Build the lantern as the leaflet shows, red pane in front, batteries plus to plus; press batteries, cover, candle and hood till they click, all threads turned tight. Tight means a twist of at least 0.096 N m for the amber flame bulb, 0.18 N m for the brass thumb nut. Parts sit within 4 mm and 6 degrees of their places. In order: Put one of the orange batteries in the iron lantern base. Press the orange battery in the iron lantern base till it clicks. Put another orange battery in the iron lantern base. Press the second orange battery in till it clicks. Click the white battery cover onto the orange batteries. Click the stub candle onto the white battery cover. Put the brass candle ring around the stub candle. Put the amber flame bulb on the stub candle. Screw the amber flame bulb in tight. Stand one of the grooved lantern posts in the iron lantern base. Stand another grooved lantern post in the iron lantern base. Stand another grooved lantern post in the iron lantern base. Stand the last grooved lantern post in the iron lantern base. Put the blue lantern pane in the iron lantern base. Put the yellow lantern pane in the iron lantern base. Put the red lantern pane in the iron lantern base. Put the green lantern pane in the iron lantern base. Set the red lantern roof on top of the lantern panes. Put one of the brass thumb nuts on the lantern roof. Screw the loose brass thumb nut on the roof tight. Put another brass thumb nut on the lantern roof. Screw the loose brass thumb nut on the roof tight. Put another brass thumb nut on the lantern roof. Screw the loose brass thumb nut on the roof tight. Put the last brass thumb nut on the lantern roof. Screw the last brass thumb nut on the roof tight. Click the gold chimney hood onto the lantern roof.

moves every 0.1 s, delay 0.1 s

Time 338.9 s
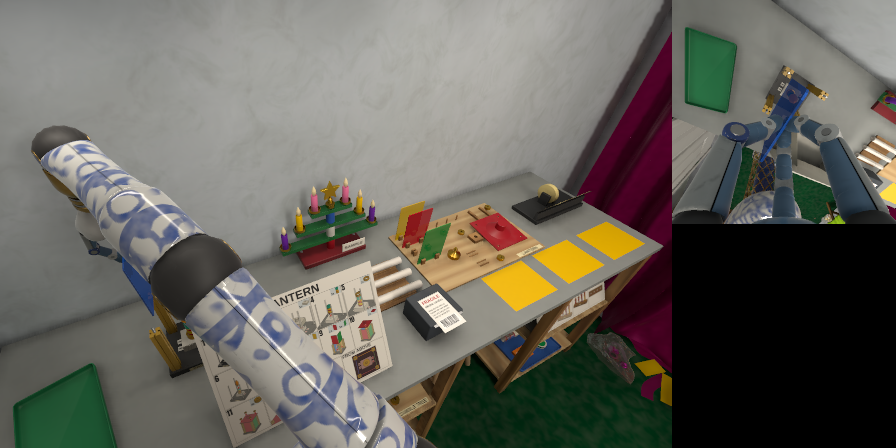C540 R393620368490599511589504545000t500490647i506504646m493504646e463572312

hold
hold
hold
hold
R501512500499501500500
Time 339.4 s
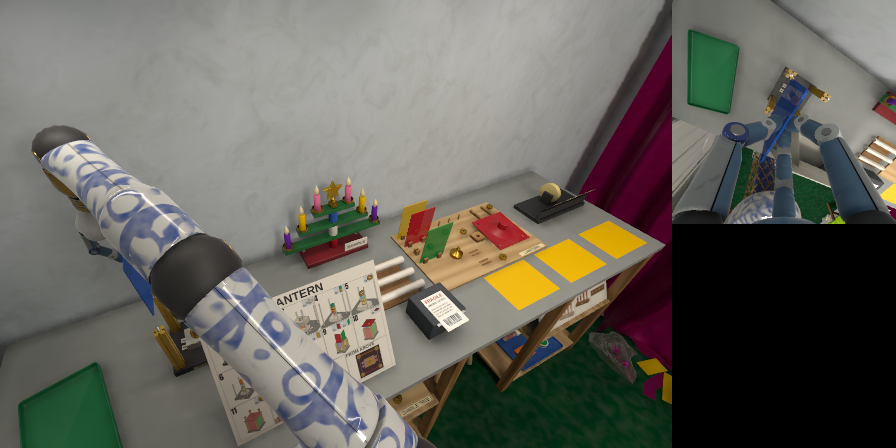C540 R393620368490599511589504545000t500490647i506504646m493504646e462572312

R502522501498502500500
R501517501
Rt500514492i485491489m514492490
R501501500
hold
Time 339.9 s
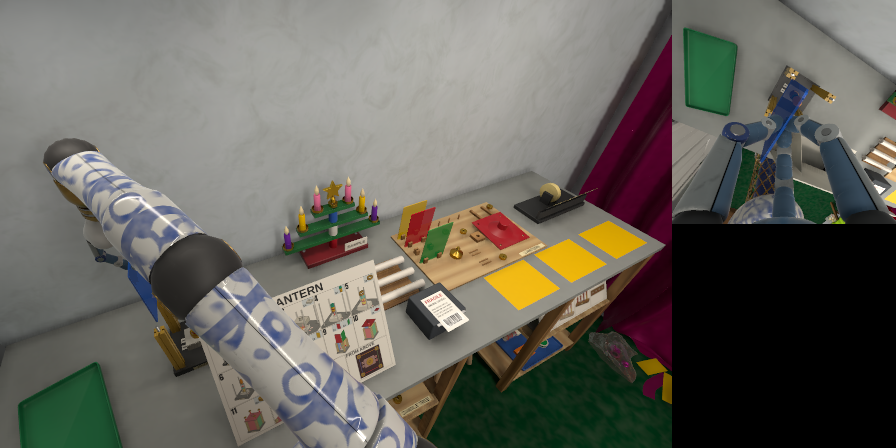C540 R393626368491599509590504544000t500491647i505504646m494504645e462572312

hold
hold
hold
R500502499500500501500
R499503498
R499504497501500502500
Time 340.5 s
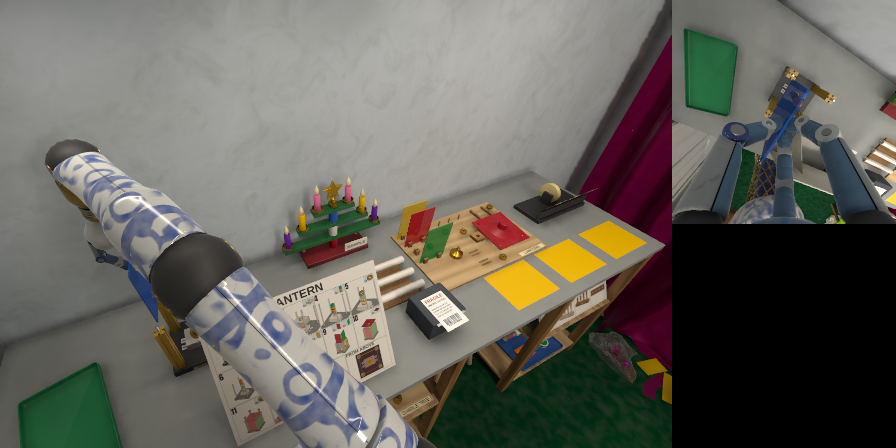C540 R393626368490599509590505544000t500491646i505504646m494504645e462571311

R499505498
R501504498
R500503500
R500502500
Ri487489490
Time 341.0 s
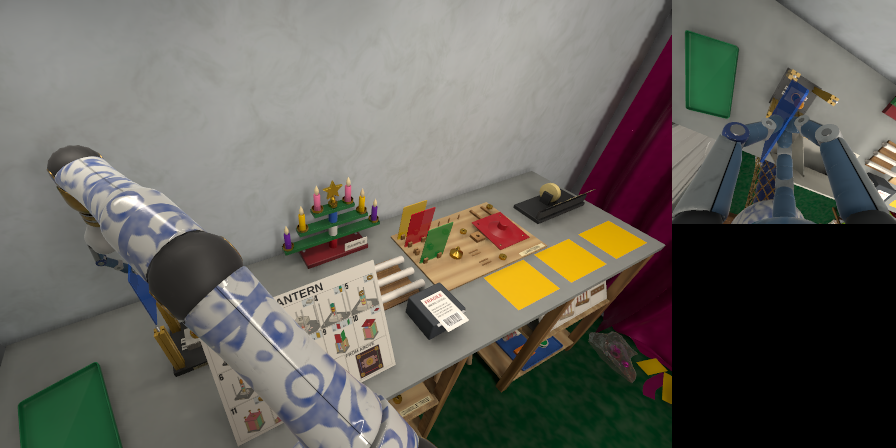C540 R392628368488599510590506544000t500491646i505504646m494504645e463569310

hold
hold
Ri486491490
hold
hold
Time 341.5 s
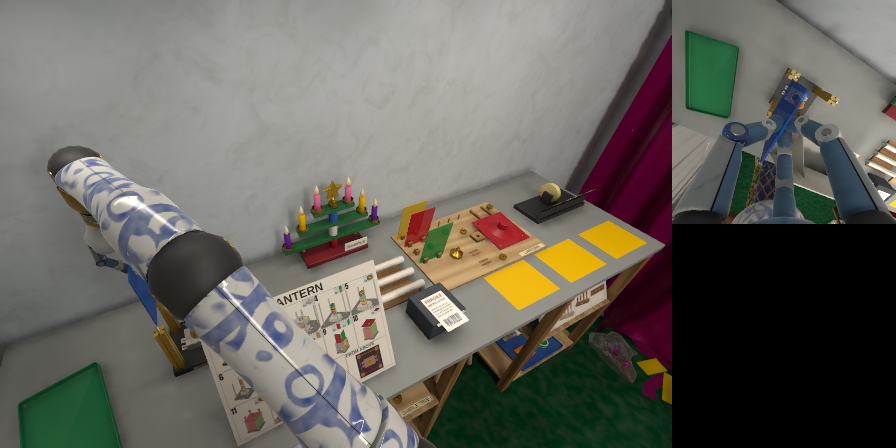C540 R392628368488599510590506544000t500491646i505504646m494504645e463569310

hold
R500502500
R500503499
R500504499
R501504500
R501505500
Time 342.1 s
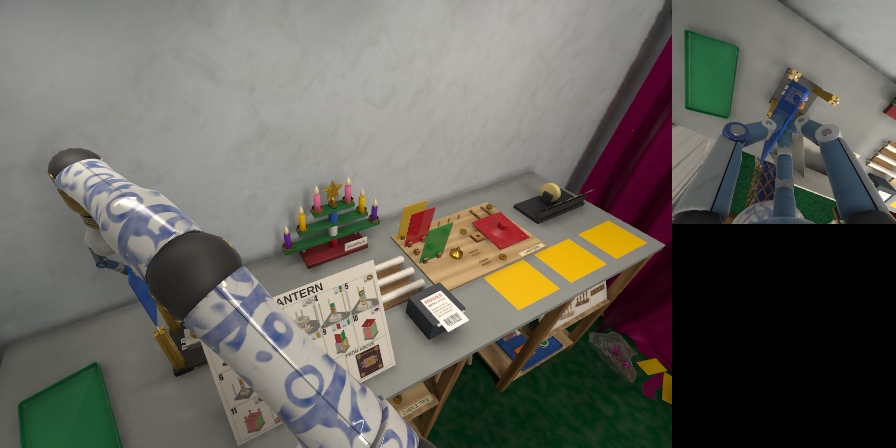C540 R392629367488599510590506544000t500491646i505504646m494504645e463569310

R500506500
R500506500
R500506500
R500506500
R500507500
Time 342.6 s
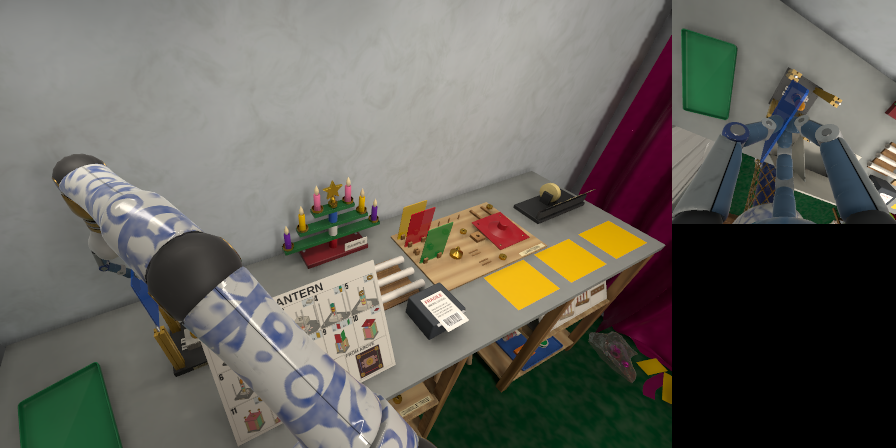C540 R392632367488599510590506544000t500491646i505504646m494504645e463569310

R501507500
R501505500
hold
hold
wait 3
R500506500
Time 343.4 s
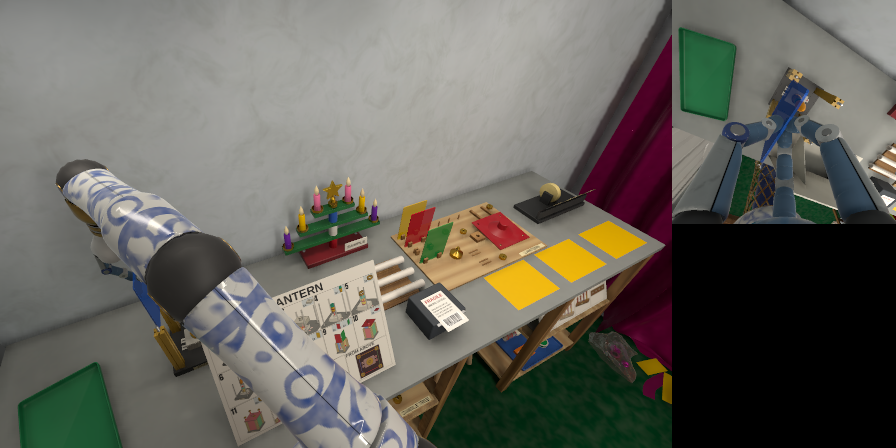C540 R392634367488599510590506544000t500491646i505504646m494504645e463569310

R500512500
R500519500
R500524500500499500500
R500528500
R500530500
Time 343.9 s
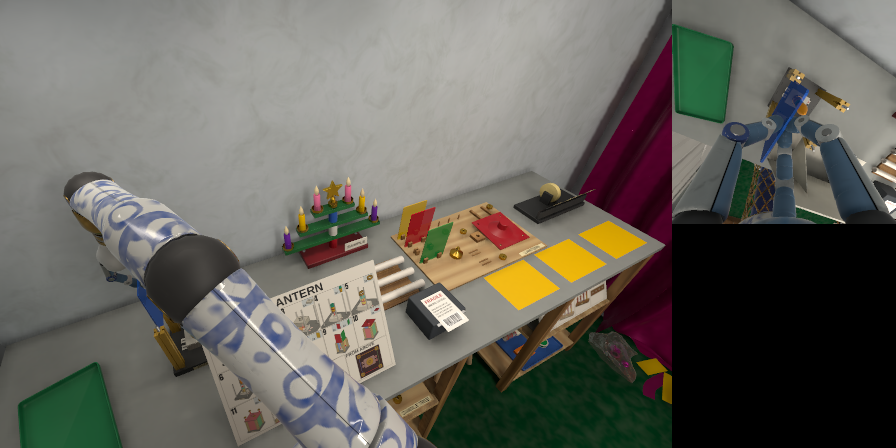C540 R392641368488599510589506544000t500491646i505504646m494504645e462571310

R500531500
R501531500
R501531501
R500530501
R500529500
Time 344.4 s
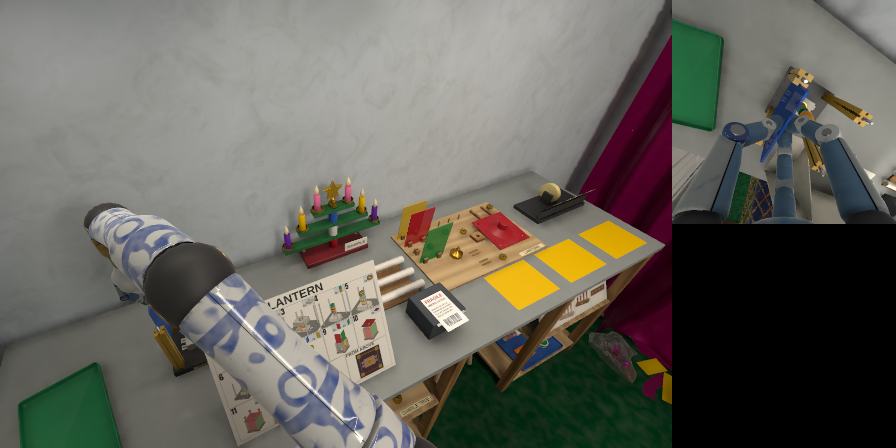C540 R392657368489599510589506545000t500491646i505504646m494504645e460575311

R500525500
R500518500
R500512500
R500507500
R500505500
